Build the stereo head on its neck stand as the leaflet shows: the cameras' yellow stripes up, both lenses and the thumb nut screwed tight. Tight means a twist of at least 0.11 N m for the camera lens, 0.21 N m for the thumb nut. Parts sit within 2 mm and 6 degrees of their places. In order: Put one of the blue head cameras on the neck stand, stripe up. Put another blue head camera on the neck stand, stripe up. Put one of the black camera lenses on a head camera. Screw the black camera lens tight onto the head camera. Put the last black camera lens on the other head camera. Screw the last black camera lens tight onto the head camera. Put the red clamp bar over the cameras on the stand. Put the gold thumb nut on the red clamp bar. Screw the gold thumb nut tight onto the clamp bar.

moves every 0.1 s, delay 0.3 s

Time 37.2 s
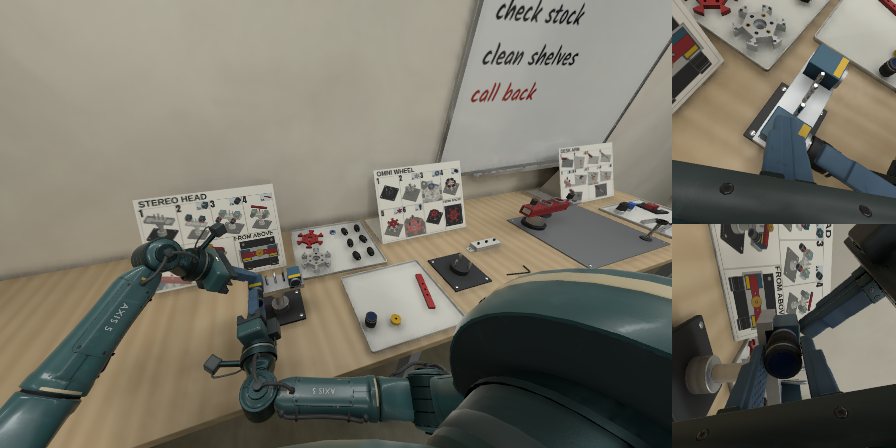C534 R449619340468501595484401496040e542618288 L447612351553573544564500423000e410588254

hold
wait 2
R499500502507501477500
R499500503515501454500
R499500503517500445500e498494514
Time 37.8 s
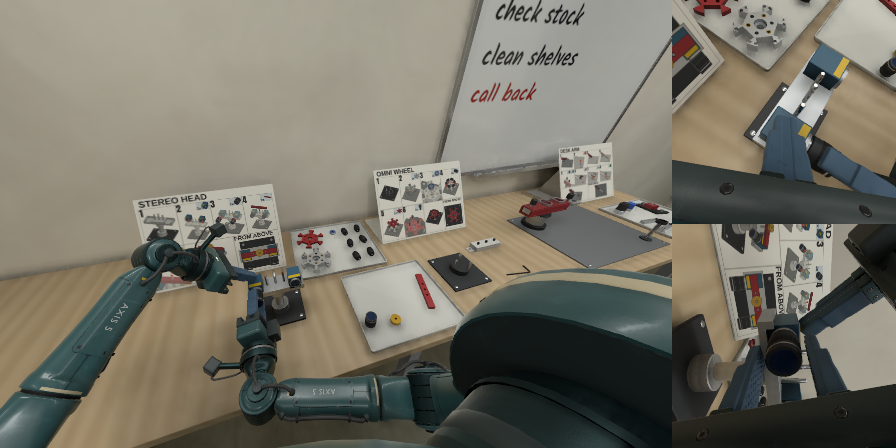C534 R449619339468501595484401495040e542618288 L447612351553573544564500423000e410588254

R500501502517500445500
R500500501518500445500e498494515
R500501500518500445500
R500500500517500444500e498493515
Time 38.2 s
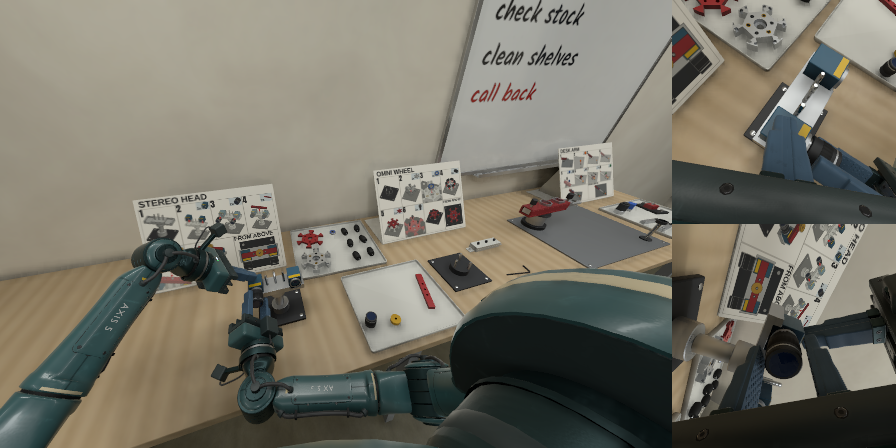C534 R449619340469501595429433478040e541616293 L447612351553573544564500423000e410588254

R500500500517501444500
R500500501517501444500
R500501501517500445500e496491515
R499500501517500445500
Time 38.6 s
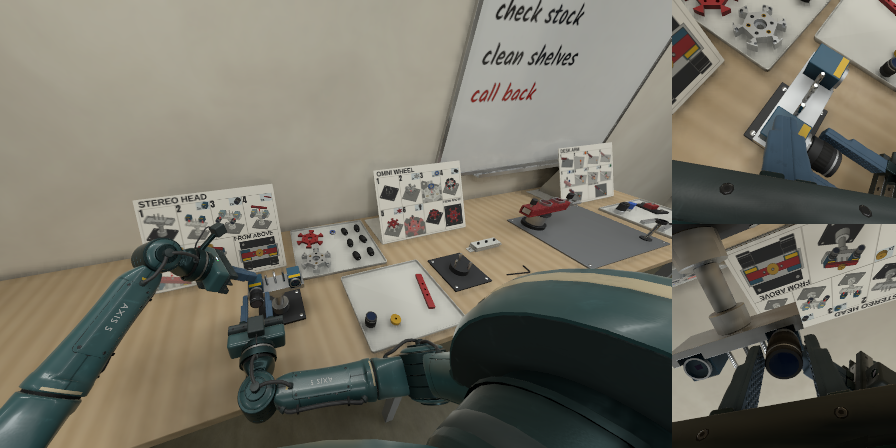C534 R449619340469500595405502469040e540614298 L447612351553573544564500423000e410588254

R500500501517500444500
R500500500517500444500e495490515
R500501500517500445500
R499501501517500445500
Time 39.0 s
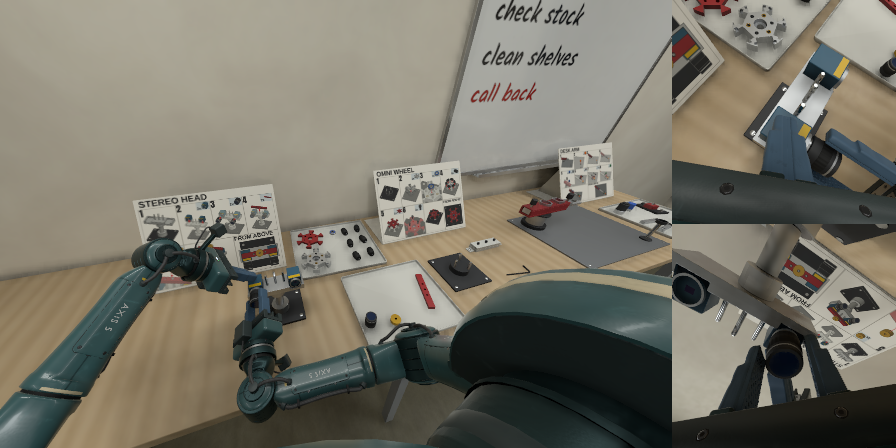C534 R449619340469500595440578481040e539610304 L447612351553573544564500423000e410588254

R500501501517500444500e493488515
R500500500518500444500
R500500500518500445500
R500500501517500445500e491485514
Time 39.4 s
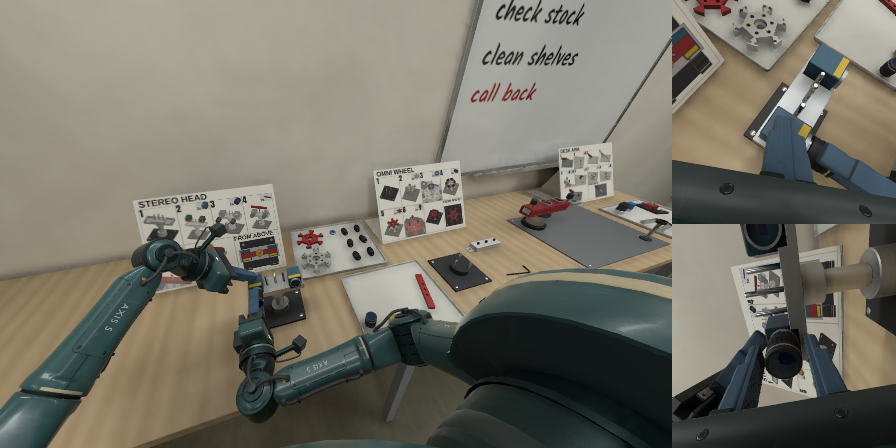C534 R449619340470501595528596508040e536604312 L447612351553573544564500423000e410588254

R500500501517500444500
R499500501517500444500
R499501500517500445500e487484512
R500500500517500445500
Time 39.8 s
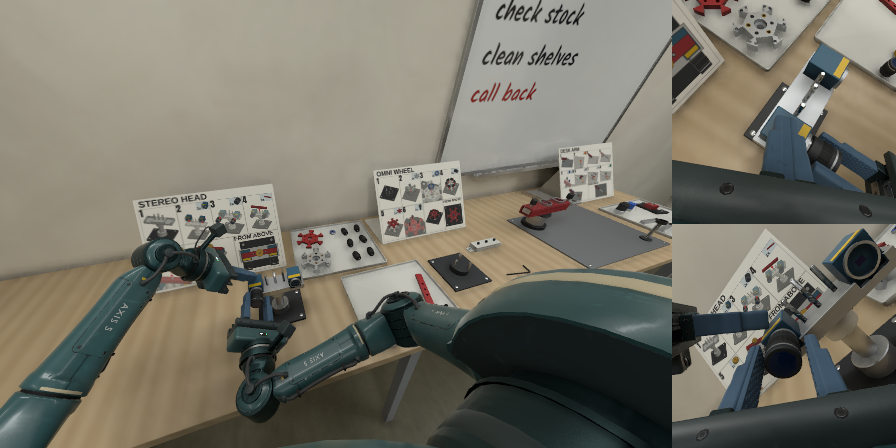C534 R450619341470500595587540528040e533598318 L447612351553573544564500423000e410588254

R500500500517500444500
R499500500517500445500
R499500501517500445500e483480509
R500501501517500444500
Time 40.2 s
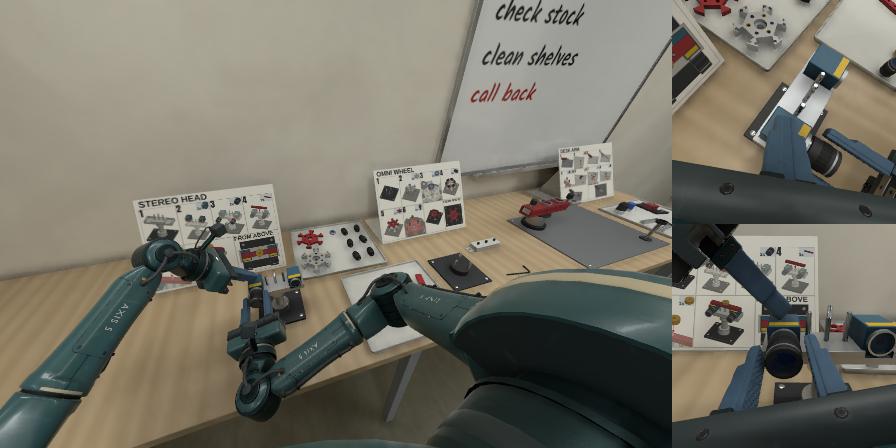C534 R450619341470500595589465529040e529593322 L447612351553573544564500423000e410588254

R500501501517500444500
R500500500517500445500
R500500500516500449494
R500500500510500468500
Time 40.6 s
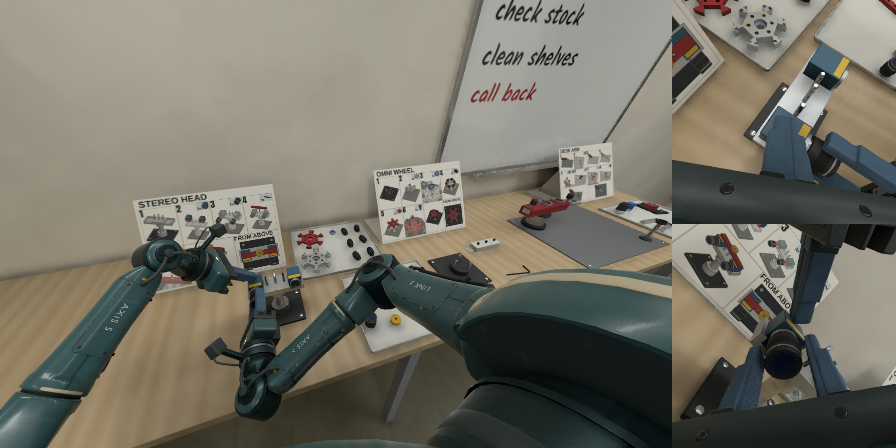C534 R450619341470501595522403508040e520583326 L447612351553573544564500423000e410588254

R499500501504500488494
hold
R500500501500500500494
hold
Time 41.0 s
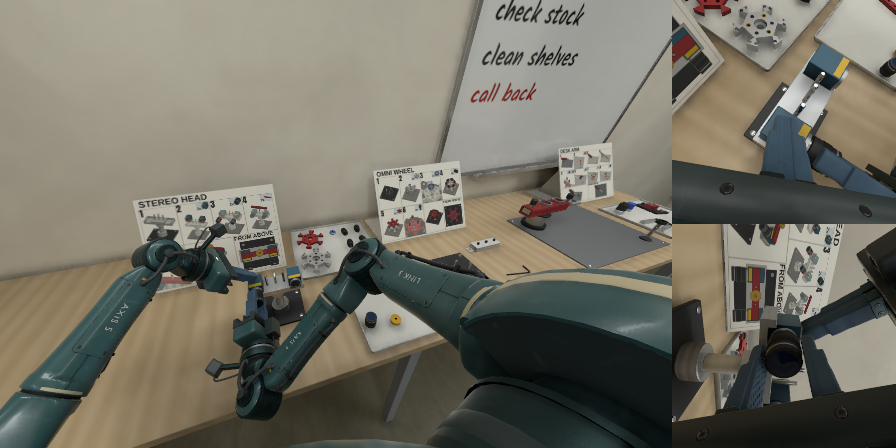C534 R450619341470500595464407489030e516577327 L447612351553573544564500423000e410588254

R500500501500500501494
hold
hold
R499500500492500523500
R499500500485500546500
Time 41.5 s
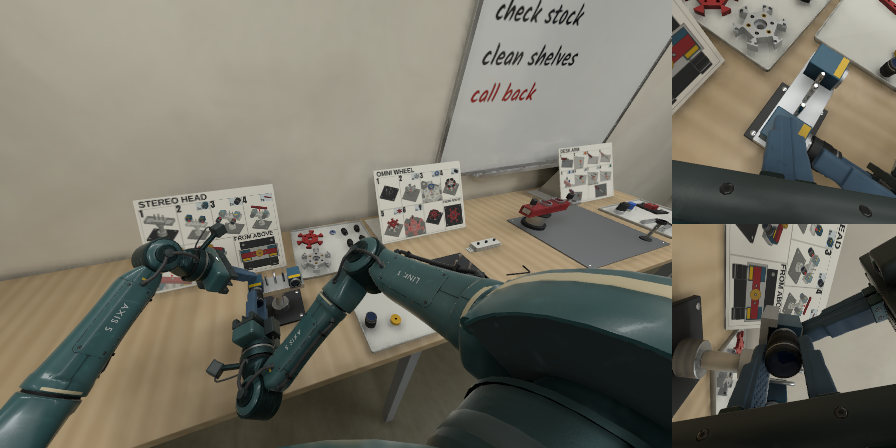C534 R450619341470500595464407488030e516577327 L447612351553573544564500423000e410588254

R500501500483500555500
R500500500483500555500
R500500500483500555500e515518493
R500500500483500555500
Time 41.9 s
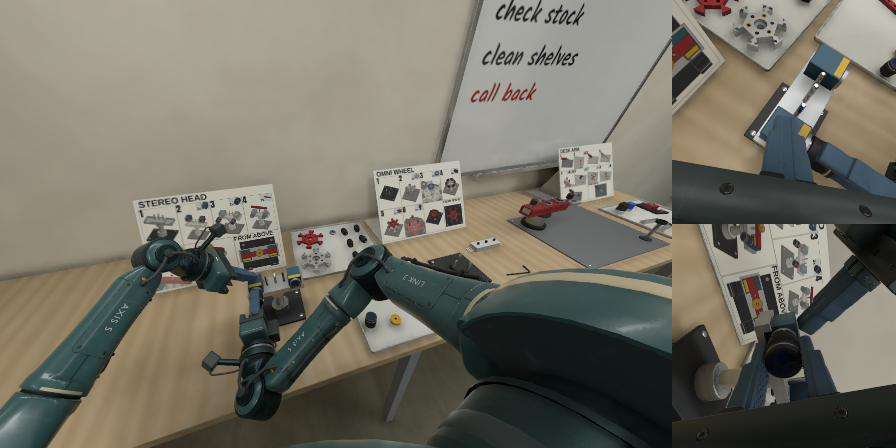C534 R450619341470500595517402506030e521584326 L447612351553573544564500423000e410588254

R499500500483500556500
R500500500483500556500
R500500500483500555500e512516490
R500500500483500555500
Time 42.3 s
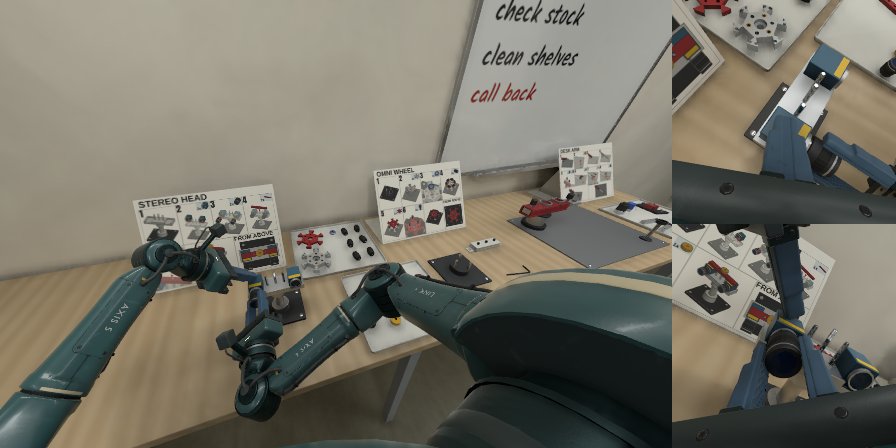C534 R450619341470501595576440525030e526590323 L447612351553573544564500423000e410588254

R500500500483500556500
R500500501483500556500
R500500501483500555500e508513488
R500500500483501555500
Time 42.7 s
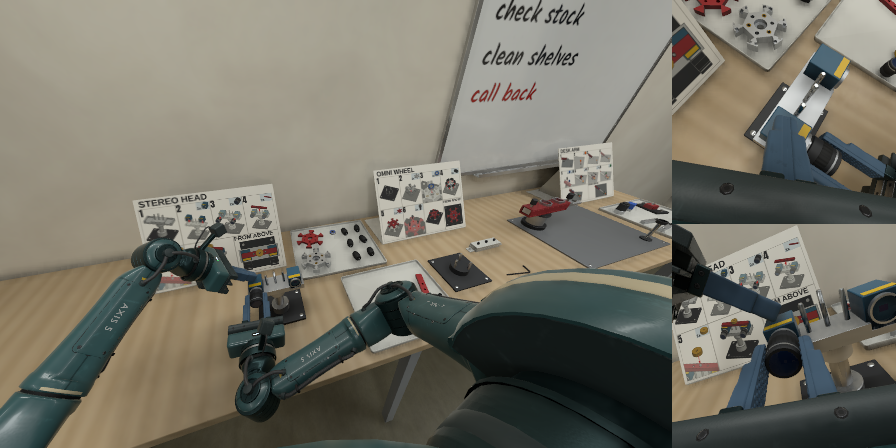C534 R449619340469501595590533529030e533599317 L447612351553573544564500423000e410588254

R500500500482501556500
R501500500483500556500e507511486
R501500501483500556500
R501500501482500555500
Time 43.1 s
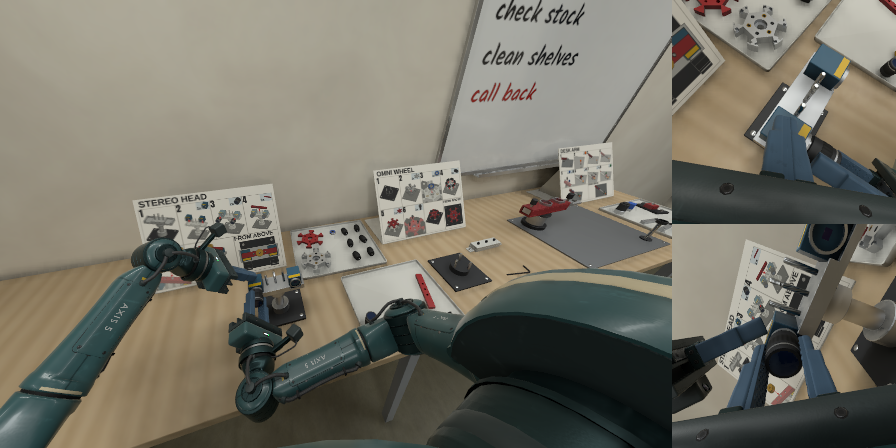C534 R449619340469501595534593510030e536605311 L447611351553573544564500423000e410588254

R500500500482501555500e504510486
R500500500483501556500
R500500500483501556500
R500500500482500555500e503508487
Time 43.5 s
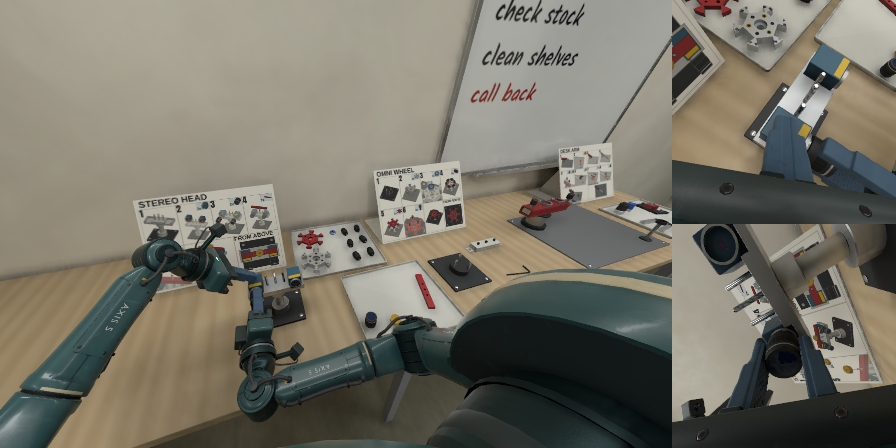C534 R449619340469501595455588484030e539610305 L447612351553572544564500423000e410588254

R500500500482500555500
R500501500483500556500
R500501500483500556500e502507487
R500501500482500555500
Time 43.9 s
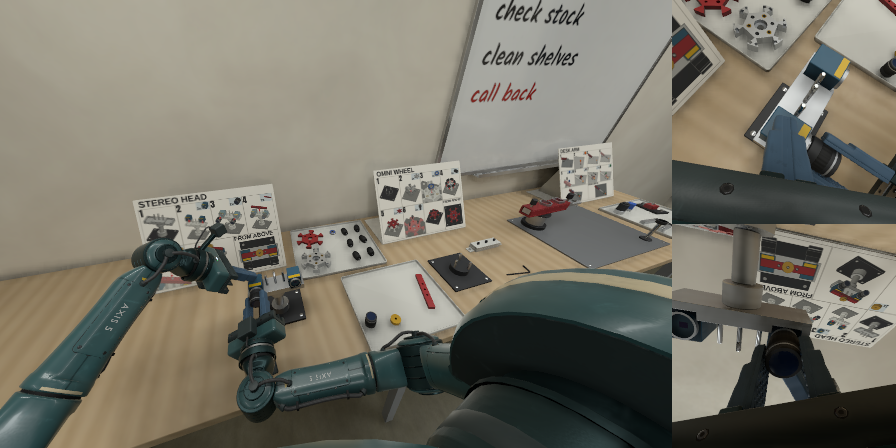C534 R449619340469501595407520470030e540613299 L447612351553572544564500423000e410588254

R500501500482500555500
R500501500482500556500e501505487
R500501500482500556500
R500500500484500552514
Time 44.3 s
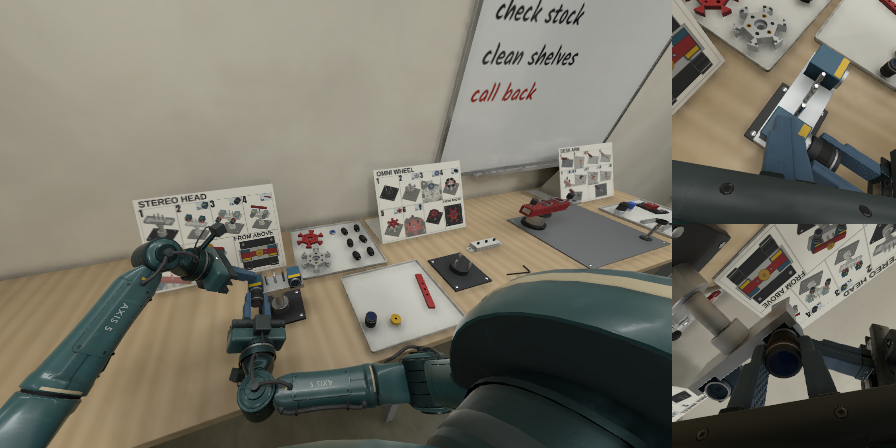C534 R449618340469500595419447474030e541615294 L447611351553572544564500423000e410588254

R500500500490500532510
R500500500496500512500
hold
hold
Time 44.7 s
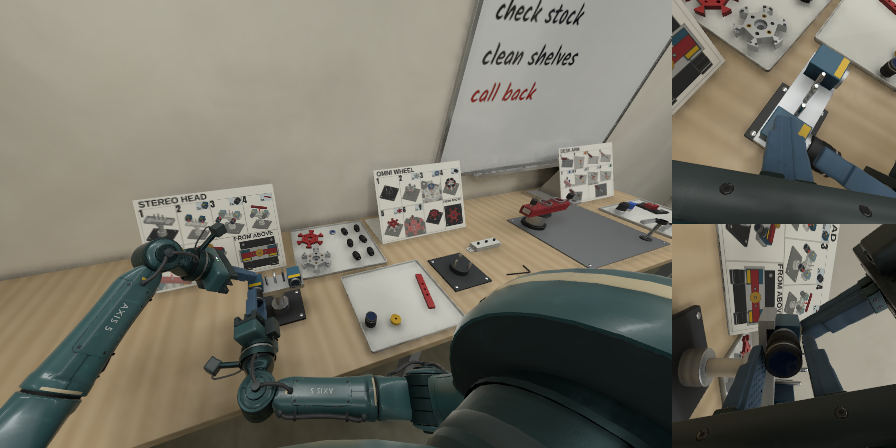C534 R449619340470500595483402495043e541618287 L447611351553572544564500423000e410588254

hold
R499501500507500477500e500497509
R499501500514500454500
R500500501517500445500
R500500501517500445500e500494514
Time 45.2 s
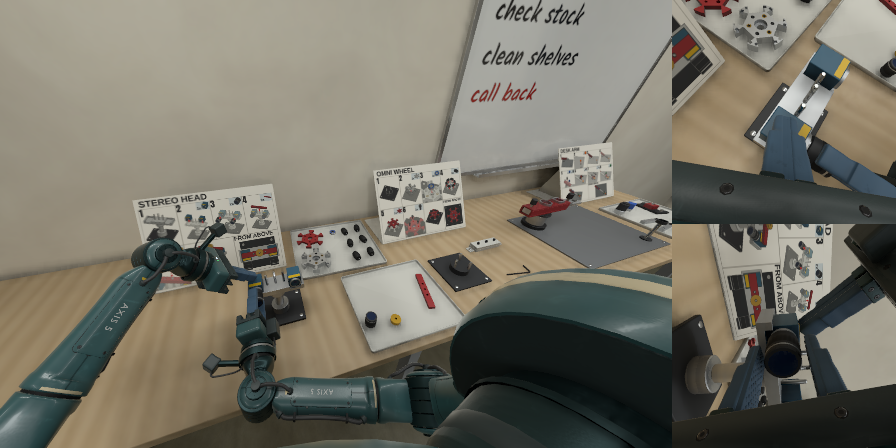C534 R449619340470500595481402494040e541618288 L447611351553573544564500423000e410588254

R500500501517500445500
R500500501517500445500
R500501500517500445500e498493515
R500500500517500445500
